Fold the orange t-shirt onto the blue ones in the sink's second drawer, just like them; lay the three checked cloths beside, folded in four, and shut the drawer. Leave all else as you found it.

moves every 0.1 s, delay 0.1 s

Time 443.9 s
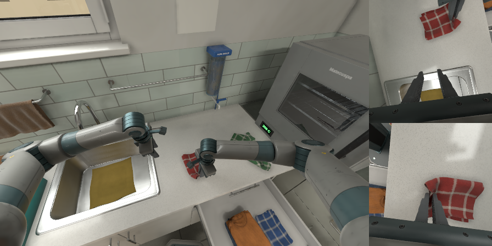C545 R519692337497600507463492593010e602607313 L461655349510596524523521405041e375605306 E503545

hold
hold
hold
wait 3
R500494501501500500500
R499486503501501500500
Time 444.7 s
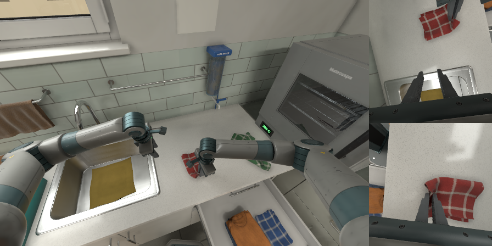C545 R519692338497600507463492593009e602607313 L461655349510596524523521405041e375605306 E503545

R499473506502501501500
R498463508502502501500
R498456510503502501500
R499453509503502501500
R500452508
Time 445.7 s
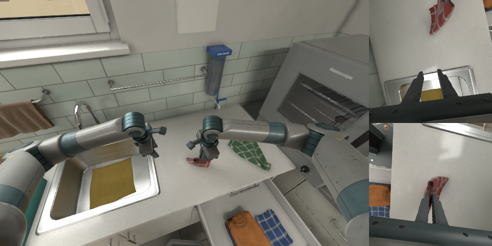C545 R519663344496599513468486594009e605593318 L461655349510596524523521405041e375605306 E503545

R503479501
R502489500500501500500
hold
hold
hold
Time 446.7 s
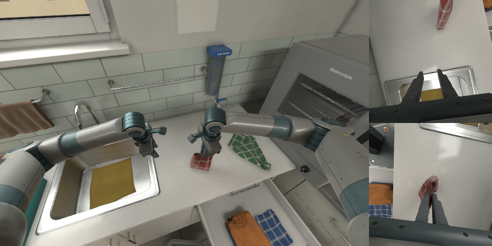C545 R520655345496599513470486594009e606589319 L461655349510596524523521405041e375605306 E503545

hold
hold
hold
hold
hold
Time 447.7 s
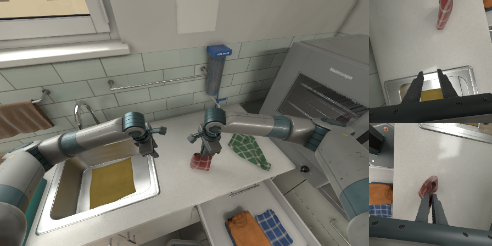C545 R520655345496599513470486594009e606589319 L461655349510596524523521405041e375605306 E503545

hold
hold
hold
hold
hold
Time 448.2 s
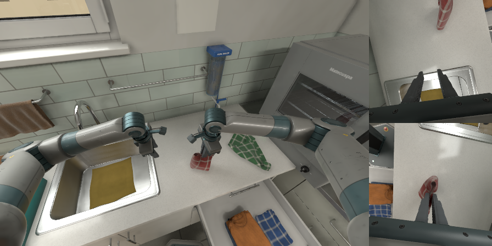C545 R520655345496599513470486594009e606589319 L461655349510596524523521405041e375605306 E503545

hold
hold
R509499496499500500500
R518499492498500500500
R532499488497500500500
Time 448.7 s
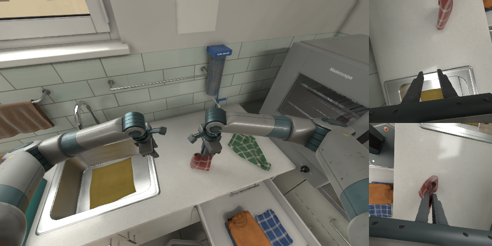C545 R521655345496599513470487595009e607589319 L461655349510596524523521405041e375605306 E503545

R543498484495500500500e538491479
R551498481494500500500e543489474
R554497480494500500500e544488471
R555498479494500499500e543489469
R554498479494500499500e542489467
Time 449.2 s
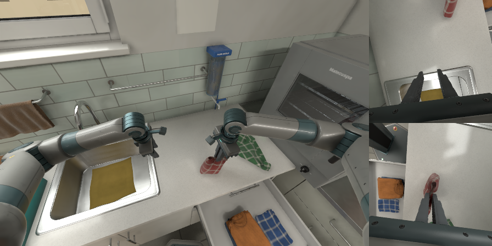C545 R538655339496600507470492595009e620586311 L461655349510596524523521405041e375605306 E503545

R554499478494500499500
R553500477494500499500
R552500475
R551501474497500500500
R550502472498500500500
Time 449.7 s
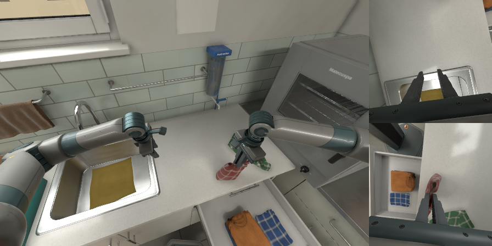C545 R559655331497600500470499595009e637582297 L461655349510596524523521405041e375605306 E503545

R550503471498500499500
R549503470498500499500
R549503470
R548505471498500499500
R547507471
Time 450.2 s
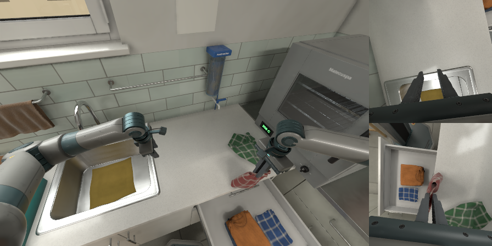C545 R579656320497600497470502595009e651578278 L461655349510596524523521405041e375605306 E503545

R545512473500500499500
R543517475502500500500
R541524479504500500500
R539530482506500500500
R537535484508500500500
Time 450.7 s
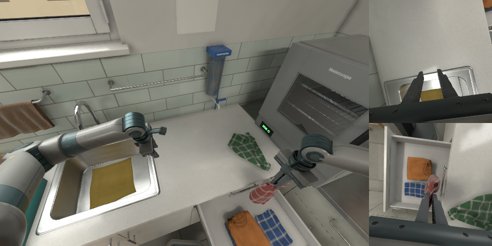C545 R597663311497600499470500595009e659573259 L461655349510596524523521405041e375605306 E503545

R535538485508500500500
R533540488509500500500
R531542490509500500500
R529545493508500501500
R526546496507500501500
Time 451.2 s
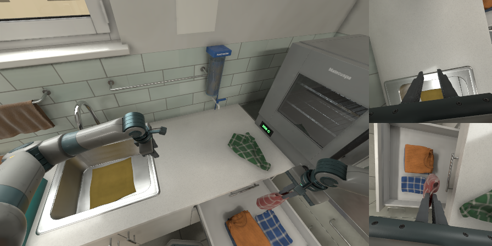C545 R609677307497600509471491595009e663571245 L461655349510596524523521405041e375605307 E503545

R523548499507500502500
R521549502507500502500
R518551503507500502500e496517509
R515551504506500501500
R511552505506500501500
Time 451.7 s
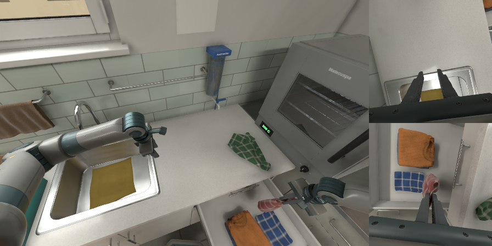C545 R619697307494598518471481594009e662575243 L461655349510596524523521405041e375605307 E503545

R508551505505500501500
R504545503
R501535502503500500500
R500522501
hold
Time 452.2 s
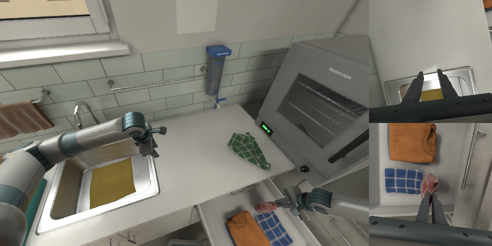C545 R622717309492597524471475592008e659585249 L461655349510596524523521405041e375605306 E503545

hold
R499500499
hold
hold
hold
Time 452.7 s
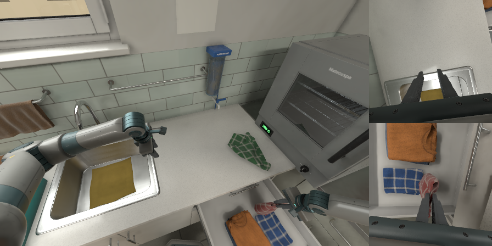C545 R622719309492597525471474592008e658587249 L461655349510596524523522405041e375605307 E503545

hold
R498498499
hold
hold
hold
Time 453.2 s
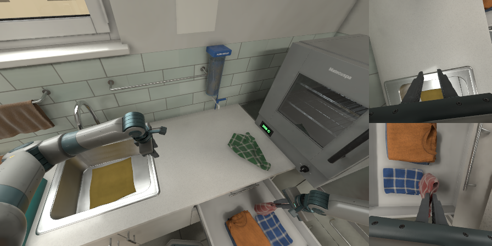C545 R622719309492597525471474592008e658587249 L461655349510596524523522405041e375605307 E503545

hold
R500503497
R502509495501499500500
R503517491502499501500
R505522488503499501500
R506525486504500501500
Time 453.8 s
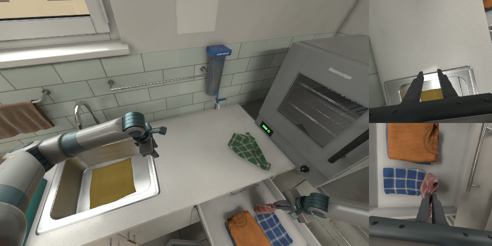C545 R623721308492596525471473592008e658588249 L461655349510596524523521405041e375605307 E503545

R506526484504500501500
R506525482504500501500
R506524479504500501500
R505523478504500501500
R504523477504500501500
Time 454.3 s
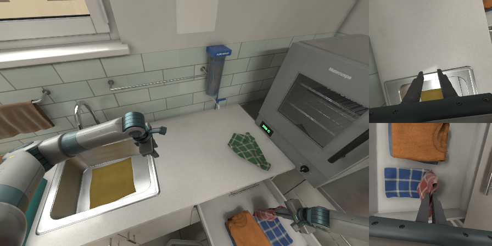C545 R626733302490595531471468590008e656595245 L461655349510596524523521405041e375605307 E503545

R504523478505500501500
R504523477505500501500
R505523477504500501500
R506522476504500501500
R505522476504500501500
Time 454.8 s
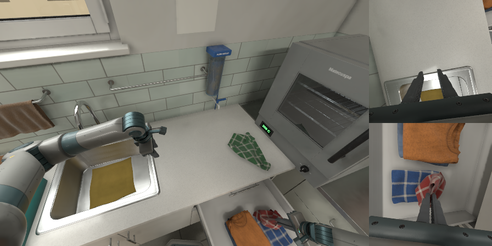C545 R628742293488592536472462588005e654603236 L461655349510596524523521405041e375605307 E503545

R505521475504500501490
R505521475504500501500
R506520474504501500500
R507519473504501500500
R507518473
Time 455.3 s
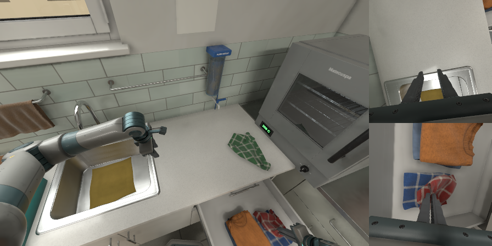C545 R630750285486590540472457586005e649612224 L461655349510596524523521405041e375605307 E503545

R507514476502500500500
R505511480502500500500
R502506487
hold
hold
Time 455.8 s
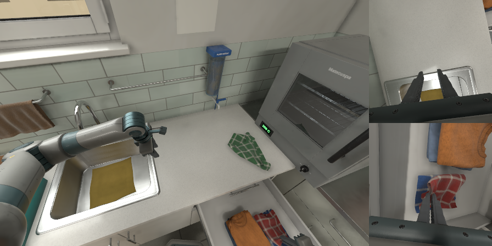C545 R632756276486589543473455585005e644618213 L461655349510596524523521405041e375605307 E503545

R500499499
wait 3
R500500498
R501501496499500500510
R501503494497500499503
R502503492495500499508
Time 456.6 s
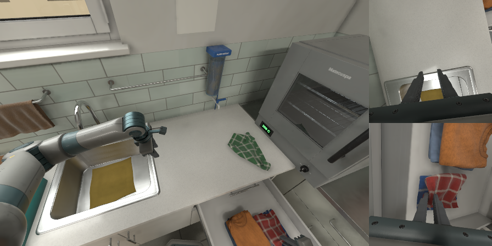C545 R633757275486589543473455585015e643619213 L461655349510596524523522405041e375605307 E503545

R502502490492500498500
R503500488488500497512
R504495487486500495500
R505489486485500495504
R505480486487501496500
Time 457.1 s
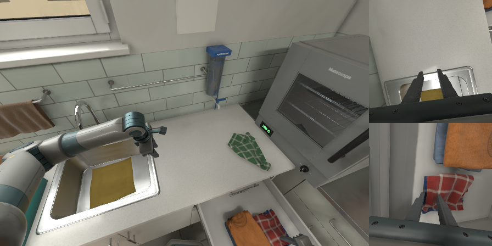C545 R633758273489594533472465589035e648614223 L461655349510596524523522405041e375605307 E503545

R504471489490501497500
R501465495493500498500
R497461502495500498503
R494457511
R491455518497500499500
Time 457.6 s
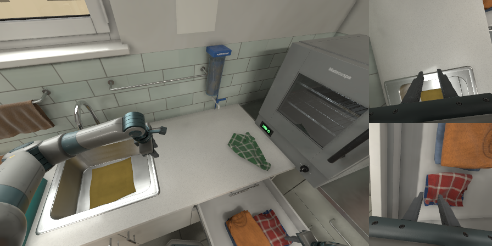C545 R634746270494598520471479593042e655601235 L461655349510596524523522405041e375605307 E503545

R490454522
R489454523497500500500
R491460519
R492468515
R494480508
